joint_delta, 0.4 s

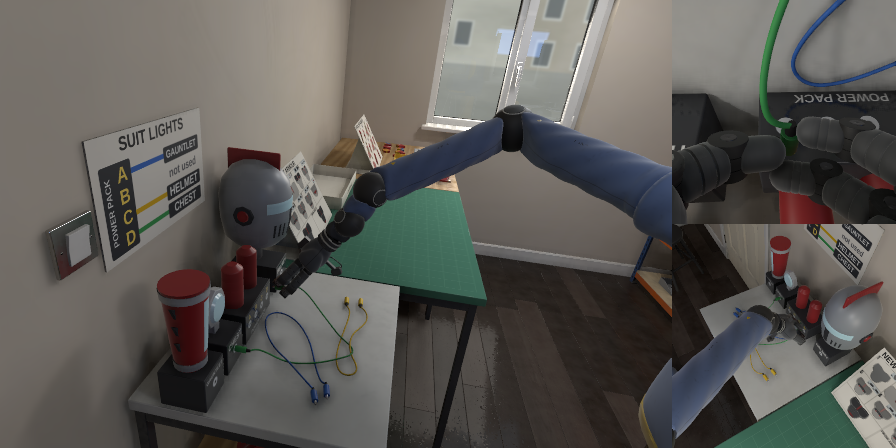R joints 105 55 -122 102 -36 -16 38, 934 -367 85, 61 13 -78, -10 99 9, 0, tips 0 -11 159, 15 17 162, -15 2 157. Torso joints 666. Base. Camera 564 514 707, 23 -88 -41, -95 -29 8

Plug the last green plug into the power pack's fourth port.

R478489488483532495491500t500508495i500487493m500499499 B500500500
